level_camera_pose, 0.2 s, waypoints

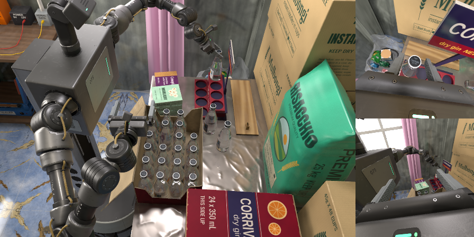R -132 727 648, 9 7 99, 99 -11 -8, 110. L 243 1018 1293, 73 68 4, 6 0 -100, 54. Base. Camera 1279, 1 78 63, 100 -1 0
R467682412509507599599489492110 L561754573573568504506500400054 B500500500

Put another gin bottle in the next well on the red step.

L560754573573568504505500400054
